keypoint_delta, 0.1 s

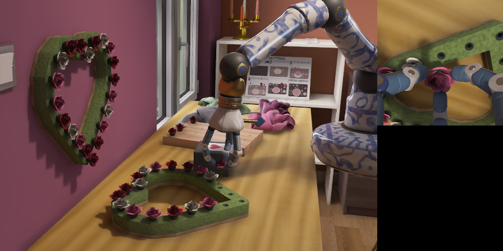R 92 418 1159, -9 100 -1, -35 -4 -94, 31, tips 0 -25 146, 20 12 145, -20 11 146. Base. Camera 529, 0 27 96, 100 -1 0

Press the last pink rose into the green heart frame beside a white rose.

R501517500494500483504501510t500504499i496497498m505497498 B500500500
